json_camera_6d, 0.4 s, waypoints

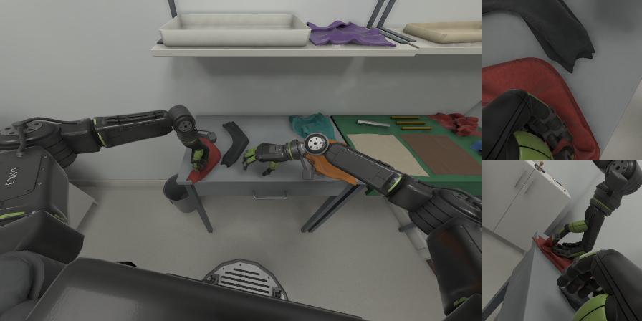R 54 34 591, -37 54 76, -91 -36 -18, 62, tips 15 8 124, 21 85 126, 4 85 125, -13 86 121, -28 88 109. L -169 33 634, -24 90 36, -38 25 -89, 2, tips 16 -42 122, 21 -58 124, 4 -62 124, -13 -58 122, -28 -60 110. Base. Head 10 50. Camera 1306, 0 -64 -77
{"right": {"position": [0.054, 0.034, 0.591], "rotation": [-0.174, 0.758, -0.628, -0.914, -0.361, -0.183], "gripper": 0.062, "thumb": [0.015, 0.008, 0.124], "index": [0.021, 0.085, 0.126], "middle": [0.004, 0.085, 0.125], "ring": [-0.013, 0.086, 0.121], "little": [-0.028, 0.088, 0.109]}, "left": {"position": [-0.169, 0.033, 0.634], "rotation": [0.893, 0.349, -0.285, -0.383, 0.253, -0.889], "gripper": 0.002, "thumb": [0.016, -0.042, 0.122], "index": [0.021, -0.058, 0.124], "middle": [0.004, -0.062, 0.124], "ring": [-0.013, -0.058, 0.122], "little": [-0.028, -0.060, 0.110]}, "base": [0.000, 0.000, 0.000], "head": [0.175, 0.872]}

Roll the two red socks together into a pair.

{"right": {"position": [0.054, 0.034, 0.591], "rotation": [-0.173, 0.759, -0.627, -0.915, -0.360, -0.183], "gripper": 0.062, "thumb": [0.015, 0.008, 0.124], "index": [0.021, 0.084, 0.126], "middle": [0.004, 0.084, 0.125], "ring": [-0.013, 0.085, 0.121], "little": [-0.028, 0.088, 0.109]}, "left": {"position": [-0.168, 0.034, 0.638], "rotation": [0.893, 0.347, -0.288, -0.431, 0.466, -0.773], "gripper": 0.000, "thumb": [0.016, -0.047, 0.120], "index": [0.021, -0.055, 0.124], "middle": [0.004, -0.061, 0.123], "ring": [-0.013, -0.058, 0.122], "little": [-0.028, -0.060, 0.110]}, "base": [0.000, 0.000, 0.000], "head": [0.175, 0.872]}
